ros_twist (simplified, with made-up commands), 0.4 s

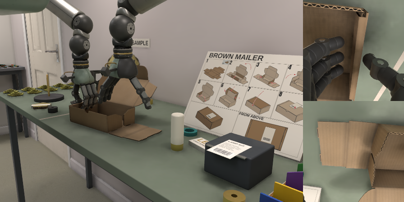R 329 -169 113, 6 3 -100, -11 99 2, 126, tips 0 -85 139, 23 83 141, 0 84 141, -23 84 141. L 381 93 58, 0 -1 -100, 5 100 -1, 26, tips 0 22 145, 23 -21 147, 0 -21 147, -23 -21 147. Base. Camera -326 -729 322, 80 56 -23, 57 -82 0

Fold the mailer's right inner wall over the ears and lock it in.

right_twist: {linear: {x: 0.007, y: -0.079, z: -0.001}, angular: {x: -0.15, y: 0.13, z: -0.32}}
right_gripper: {position: 0.126}
right_thumb: {thumb_x: 0.000, thumb_y: 0.000, thumb_z: 0.000}
right_index: {index_x: 0.000, index_y: 0.000, index_z: 0.000}
right_middle: {middle_x: 0.000, middle_y: 0.000, middle_z: 0.000}
right_ring: {ring_x: 0.000, ring_y: 0.000, ring_z: 0.000}
left_twist: {linear: {x: -0.001, y: 0.000, z: -0.008}, angular: {x: 0.01, y: 0.00, z: 0.00}}
left_gripper: {position: 0.026}
left_thumb: {thumb_x: 0.000, thumb_y: 0.000, thumb_z: 0.000}
left_index: {index_x: 0.000, index_y: 0.000, index_z: 0.000}
left_middle: {middle_x: 0.000, middle_y: 0.000, middle_z: 0.000}
left_ring: {ring_x: 0.000, ring_y: 0.000, ring_z: 0.000}
cmd_vel: {linear: {x: 0.000, y: 0.000}, angular: {z: 0.000}}
